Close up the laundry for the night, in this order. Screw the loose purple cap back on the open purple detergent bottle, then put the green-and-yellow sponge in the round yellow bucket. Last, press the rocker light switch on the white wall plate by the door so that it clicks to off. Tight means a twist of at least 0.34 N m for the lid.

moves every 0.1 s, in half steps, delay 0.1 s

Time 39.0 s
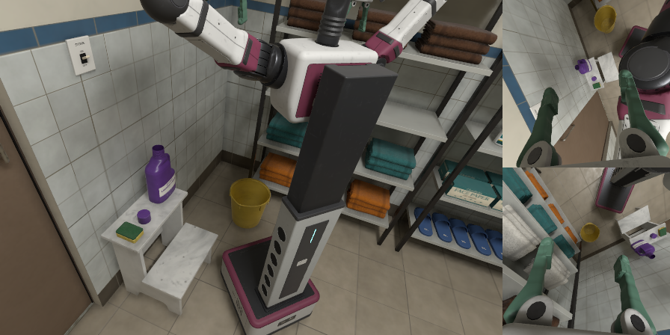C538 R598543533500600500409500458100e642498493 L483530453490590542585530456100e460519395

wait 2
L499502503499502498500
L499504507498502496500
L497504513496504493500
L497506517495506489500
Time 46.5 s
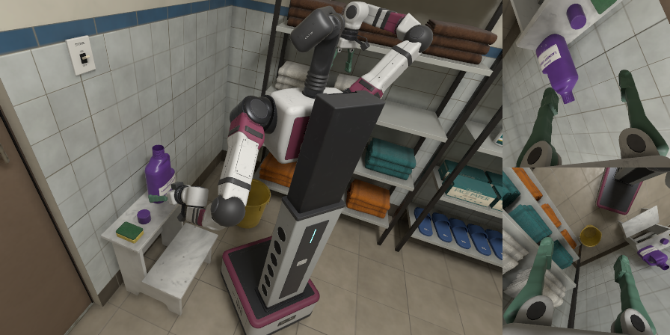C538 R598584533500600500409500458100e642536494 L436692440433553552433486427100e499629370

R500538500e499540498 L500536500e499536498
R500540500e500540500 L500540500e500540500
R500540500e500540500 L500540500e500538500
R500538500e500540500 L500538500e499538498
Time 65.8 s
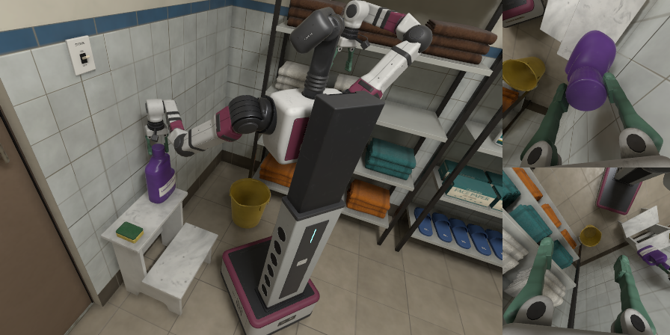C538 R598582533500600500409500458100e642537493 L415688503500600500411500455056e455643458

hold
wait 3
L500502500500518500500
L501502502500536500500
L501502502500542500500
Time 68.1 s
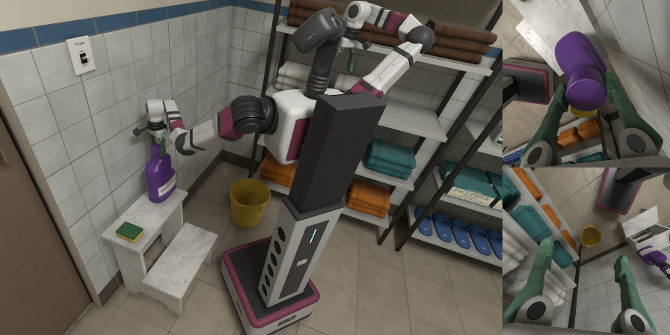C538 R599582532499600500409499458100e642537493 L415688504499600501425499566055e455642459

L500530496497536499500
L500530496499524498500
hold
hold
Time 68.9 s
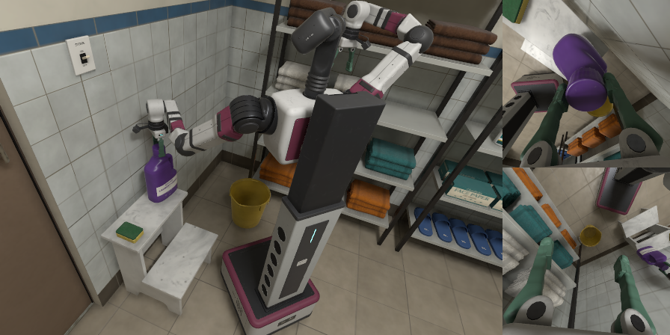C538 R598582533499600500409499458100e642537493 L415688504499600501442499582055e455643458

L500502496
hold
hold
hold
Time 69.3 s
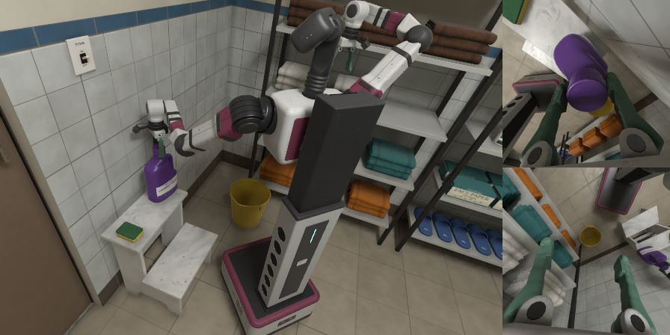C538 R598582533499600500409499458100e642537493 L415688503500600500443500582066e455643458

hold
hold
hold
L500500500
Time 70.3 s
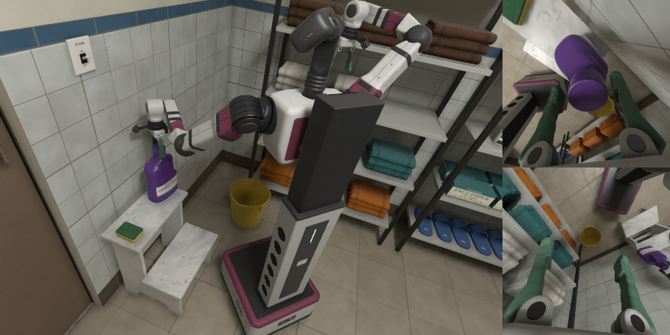C538 R598582533500600500409500458100e642537493 L415688503500600500443500582076e455642458

L490460480500506509506
L485460465498510514500
L481466454498512519509
L480478443499516525500
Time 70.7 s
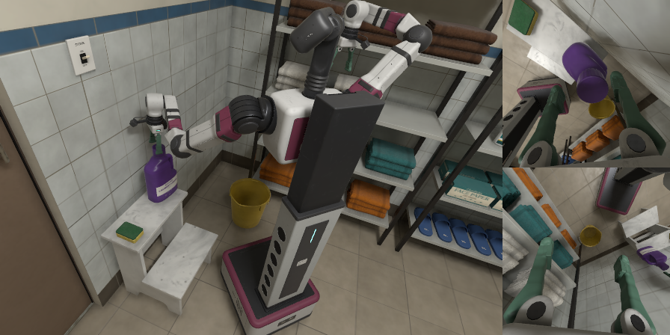C538 R598582533500600500409500458100e642537493 L412679499493600500447496585079e452642452

L482490437497518529500
L486500437495520530500
L489508438495520530505
L493514437495518530500
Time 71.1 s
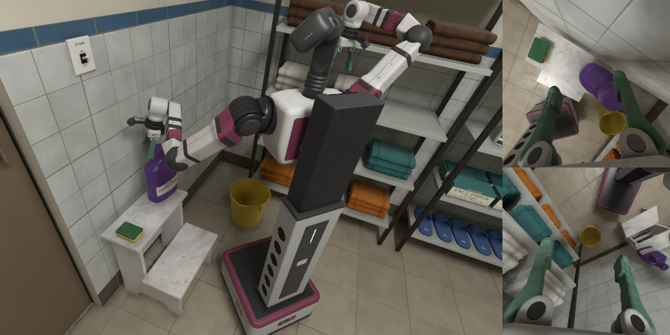C538 R597582533500600500409500458100e642536493 L409676486472596501461488591085e453645435

L497518437494518528503
L501520435492520529500
L503520431492520529503
L504518428494522528500
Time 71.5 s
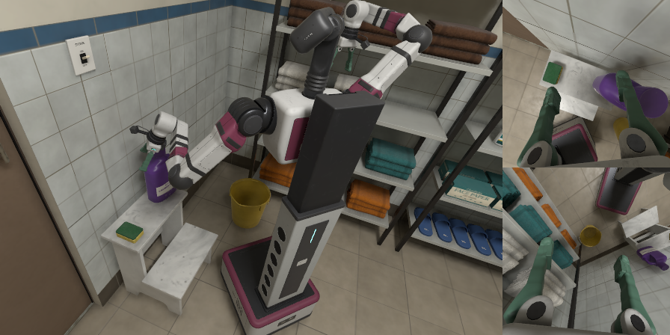C538 R597582533500600500409500458100e642537493 L408680471451587503478485596093e460648417

L505514426494522528500
L506508423494522528500
L506502423493524526500
L507496420491524527500
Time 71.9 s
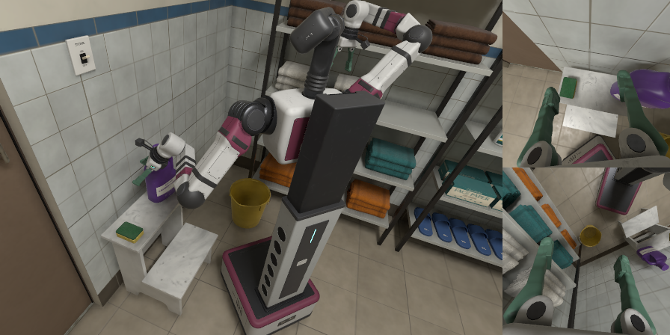C538 R598582533500600500409500458100e642537493 L409682454434575509498487599096e472646395

L506494419491522527500
L506494428491520522500
L507494438494518519500
L505496457496512513500
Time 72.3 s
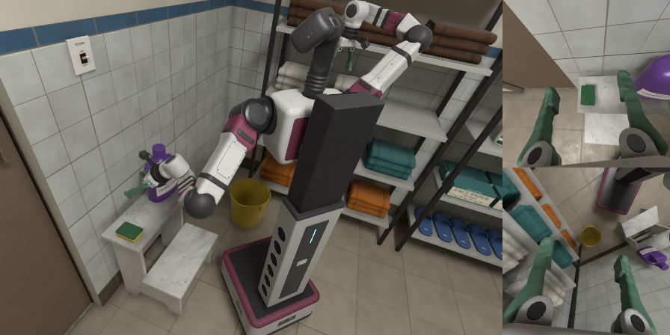C538 R598582533500600500409500458100e642537493 L410681437423562516517496598096e480632377

L504498473495508507500
L503500487
hold
hold
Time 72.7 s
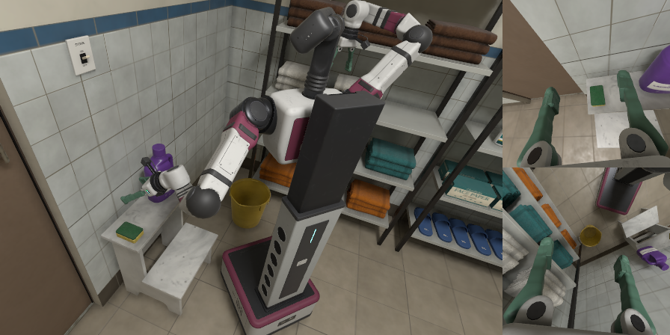C538 R598582533500600500409500458100e642537493 L411680430421558520525500597096e483625372

hold
hold
R500506500 L499506498
R500514500e500516500 L500516500e500514500
R500526500e499528498 L500524500e497524499
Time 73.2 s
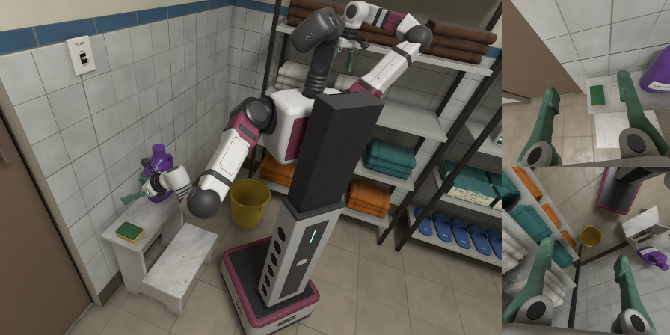C538 R598583533500600500409500458100e642537494 L411681430421558520524500597096e483626372

R500534500e499536498 L500534500e499534498
R500542500e501540502 L500542500e503544501
R500550500e504544504 L500550500e508552503
R500546500e504542503 L500546500e505548502
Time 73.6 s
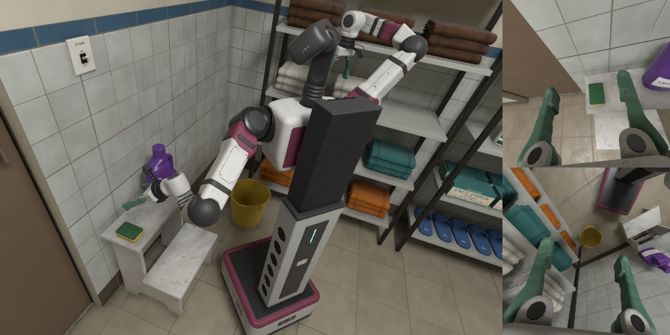C538 R598592533500600500409500458100e642544494 L411690430421558520524500597096e483634372

R500540500e500540500 L500540500e500540500
R500538500e499540498 L500538500e499538498
R500538500e500540500 L500540500e500538500
R500540500e500540500 L500540500e500540500
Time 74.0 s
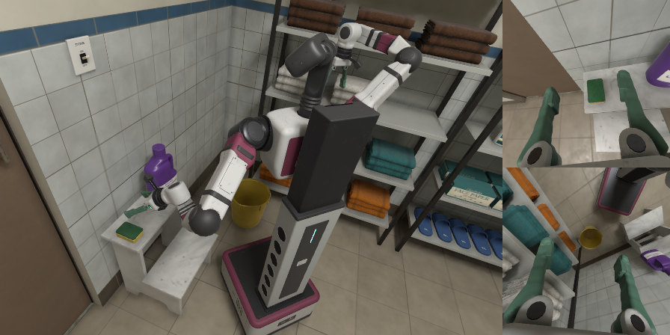C538 R598601533500600500409500458100e642554494 L411700430421558520524500597096e484644372

R500538500e500540500 L500538500e499538498
R500540500e500540500 L500538500e500538500
R500538500e500538500 L500538500e500538500
R500538500e500540500 L500540500e500540500
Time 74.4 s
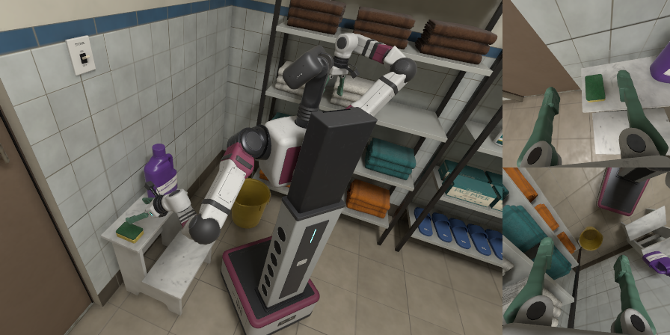C538 R597610533500600500409500458100e643563494 L411709430421558520524500597096e484653372

R500540500e500542500 L500540500e500540500
R500540500e500540500 L500540500e500540500
R500538500e500540500 L500538500e500538500
R500538500e500540500 L500536500e499538498
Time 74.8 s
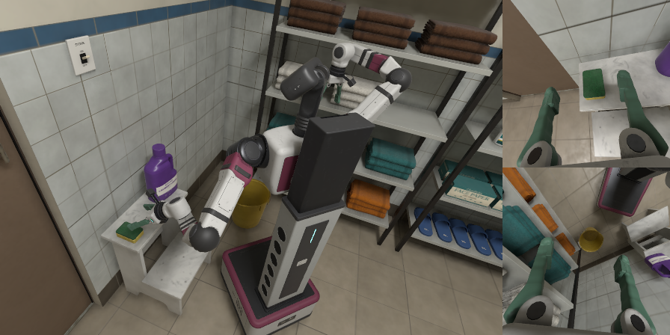C538 R597619533500600500409499458100e643572494 L411718430421558520524500597096e484662372

R500538500e500540500 L500538500e499538498
R500540500e500540500 L500540500e500540500
R500538500e500540500 L500538500e500538500
R500536500e500538500 L500538500e500538500
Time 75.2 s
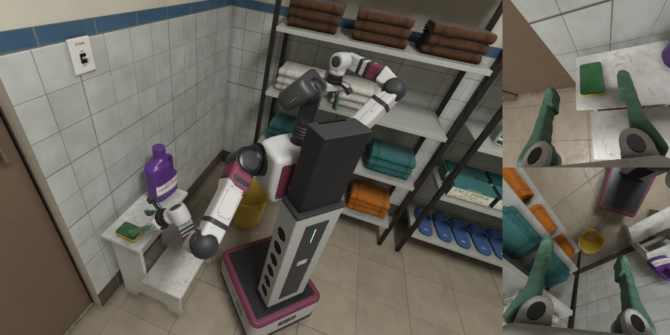C538 R597628533500600500409500458100e642580494 L411726430421558520524500597096e484670372

R500532500e498536496 L500532500e496532497
R500524500e496532496 L500524500e491522496
R500514500e496520497 L500514500e494512496
R500504500 L500504500
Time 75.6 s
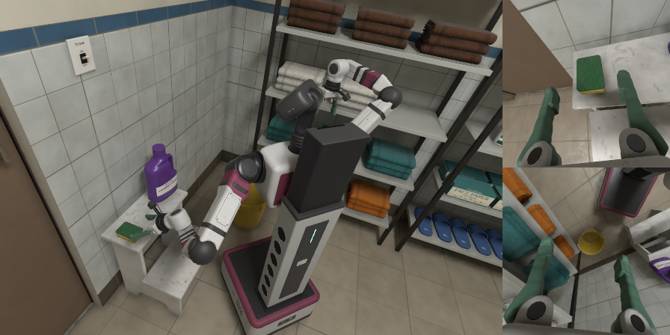C538 R598634533500600500409499458100e642588494 L411733430421558520524500597096e483677372

hold
hold
hold
L496508502
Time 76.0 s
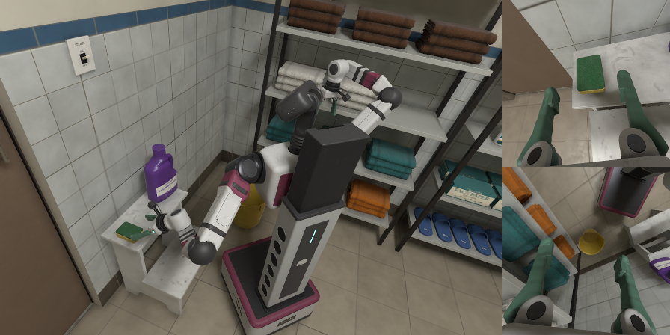C538 R598634533500600500409500458100e642589493 L411733430421558520524500597096e483678372

L493518504
L487530505
L481538507
L475544508
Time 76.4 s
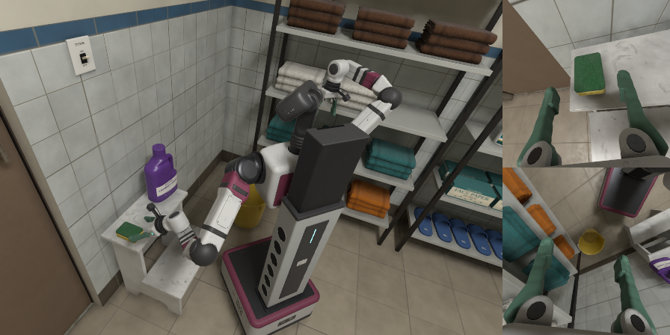C538 R598634533500600500409500458100e642589493 L409738431421558520524500597096e484682374

L472546507500500500495
L474538506
L479528506
L484518504
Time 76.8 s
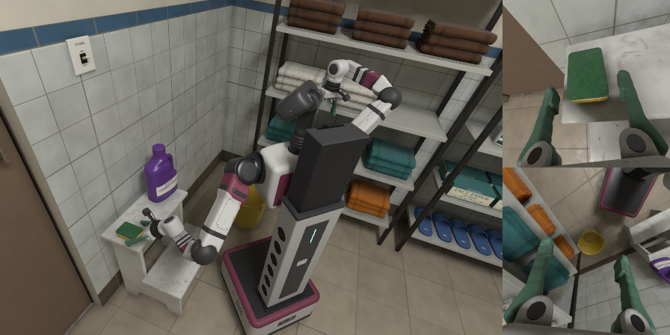C538 R597634533500600500409500458100e642589493 L403747433421557520524500597096e483691380

L492510502
L496504502
hold
hold
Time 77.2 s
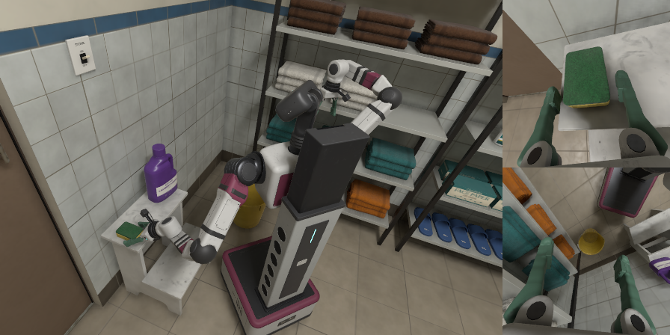C538 R598634533500600500409500458100e642589493 L401749433421558520524500597091e482693382

L500500500500500500460
L500500500500500500460
L500500500500500500460
L500500500500500500464
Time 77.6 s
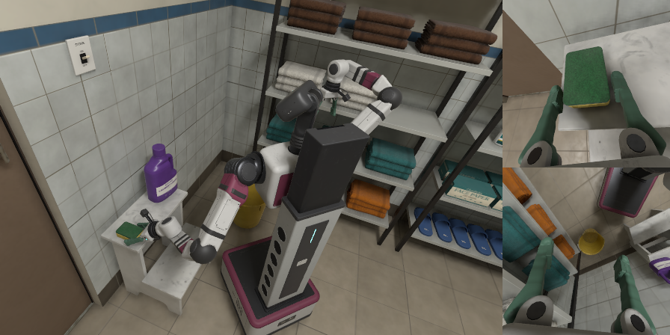C538 R598634533500600500409500458100e642589493 L401749433421558520524500597074e482693383

hold
hold
hold
hold
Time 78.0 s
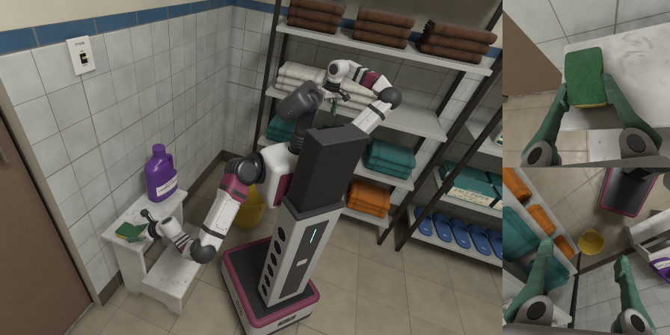C538 R598634533500600500409500458100e642589493 L401749433421558520524500597046e482693383

L502500499
L502492499
L504482498
L505466497
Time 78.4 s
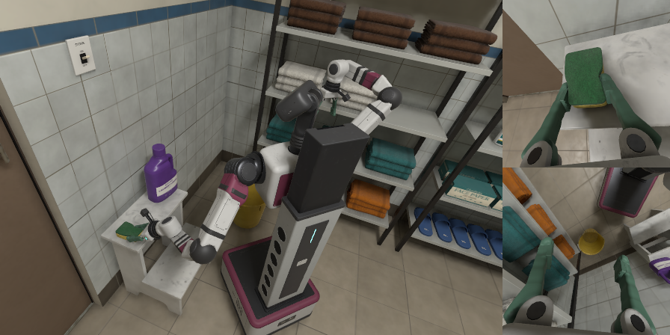C538 R598634533500600500409500458100e642589493 L401748433421558520524500597045e482692382

L508454498
L510450497
L510452497
L506464499
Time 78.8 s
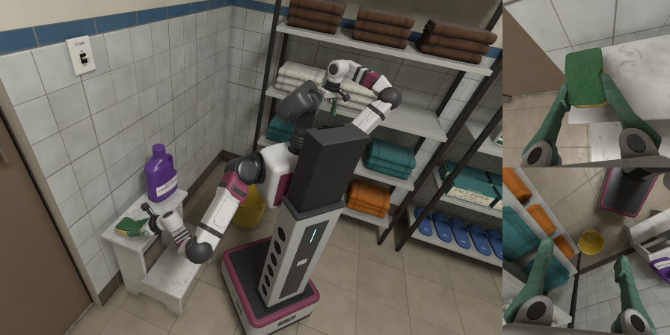C538 R598634533500600500409500458100e642589493 L404738432421558520524500597045e480684377

L504476500
hold
L500498500
hold
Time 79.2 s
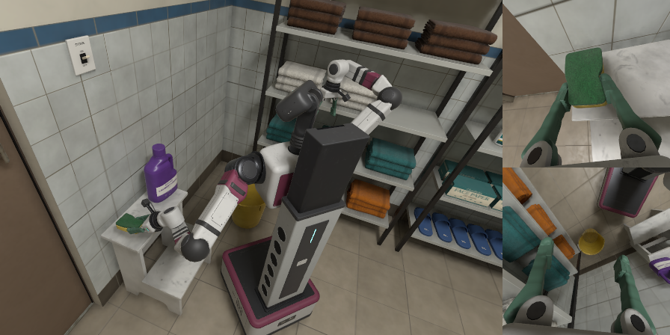C538 R598634533500600500409500458100e642589493 L404733432421558520524500597045e477678374

hold
L507498510
L516494523500498500500
L529490539501496497500
L540488554502498495500
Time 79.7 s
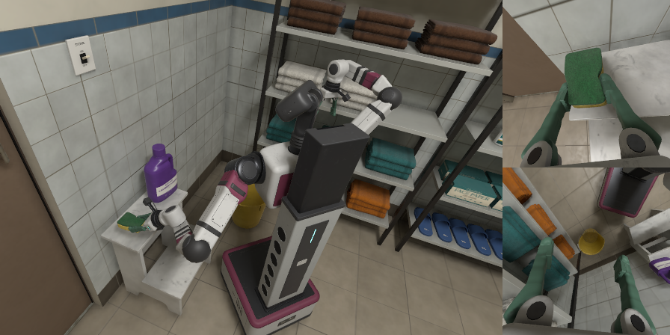C538 R597634533500600500409500458100e642589493 L406733435421558519524500597045e478681375

L554488567502498490500
L564488578503500487500
L568492582503502483500
L568498582503506476500
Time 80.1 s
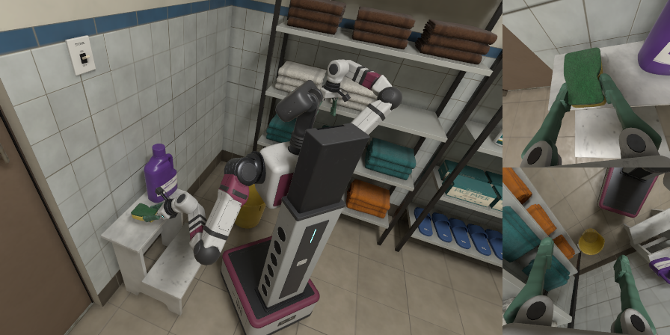C538 R597634533500600500409500458100e642589493 L418730449424562519522497597045e487698385

L569502584504510473500
L567506585506510472500
L566510586505512470500
L567514587505514470500
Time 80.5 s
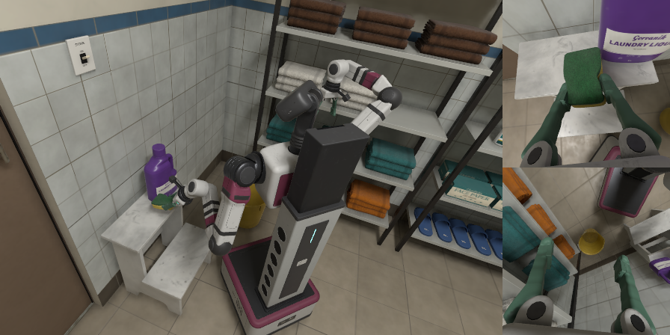C538 R598634533500600500409500458100e642589493 L433730468438574526526489596045e496714407

L565514588507516470500
L561514590507516470500
L560512588505514470500
L560512588505516470500
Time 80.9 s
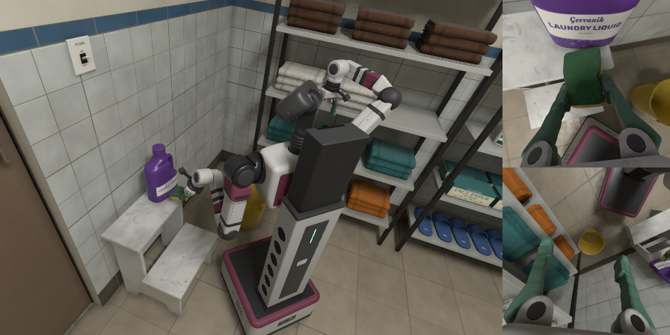C538 R598634533500600500409500458100e642589493 L446733485457583534533479592045e502720429

L561510590503516471500
L562508587502516472500
L564506587502516472500
L563504585500516473500
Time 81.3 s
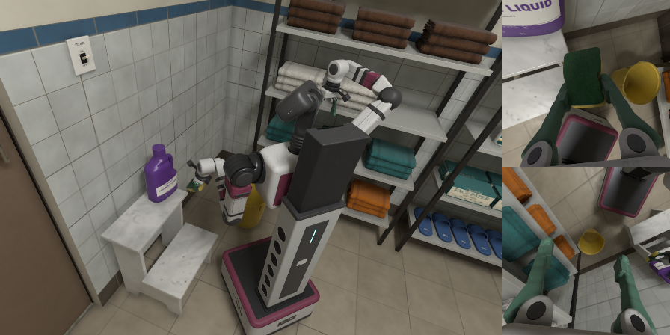C538 R598634533500600500409500458100e642589493 L462735507483590540538468587044e505719448

L565502584499518476500
L567500583498518474500
L569498579496518475500
L570496577495520476500
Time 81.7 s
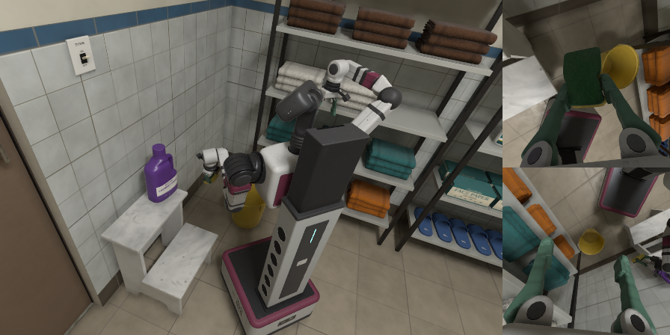C538 R598634533500600500409500458100e642589493 L476736526507592540543461582044e505715463

L572492576492520475500
L573490573490520476500
L574486570490522476500
L575482568490522476500
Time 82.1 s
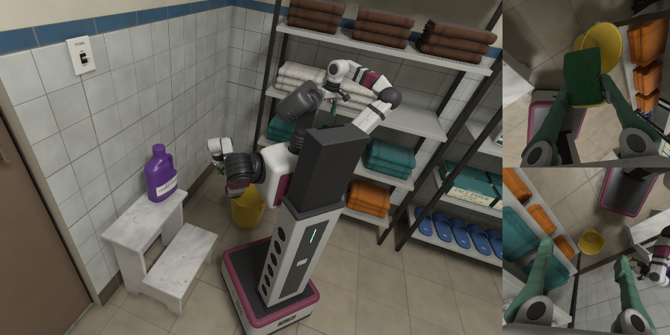C538 R598634533500600500409500458100e642589493 L493735543530591530548459578044e504707477

L575474565493522477500
L574468561494522479500
L575464561496520479500
L577460560501518479500
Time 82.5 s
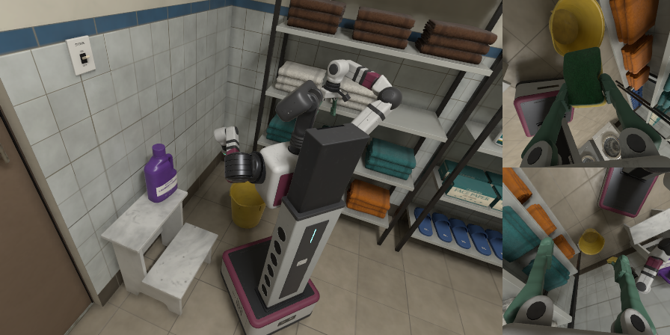C538 R598634533500600500409500458100e642589493 L510729558549586516554456572044e502694492

L580460556504514482500
L580460552506510486500
L574466544508508489500
L563472536508506494500
